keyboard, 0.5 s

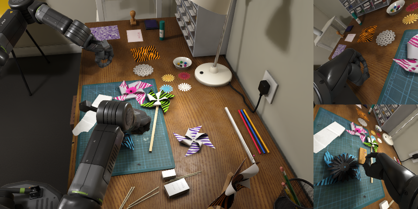R -80 656 571, -3 100 1, 39 0 92, 0, tips 33 78 94, 29 110 121, 5 40 64, -10 37 59, -22 38 55. L -213 660 959, 0 100 -1, -49 -1 -87, 0, tips 18 -39 106, 19 -52 108, 7 -45 64, -10 -42 57, -21 -41 52. Camera 1454, 0 68 74, 100 0 0

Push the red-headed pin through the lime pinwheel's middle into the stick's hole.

R> f9 s1 i2 e1 j5 L> d34 r24 s48 i5 e13 j4
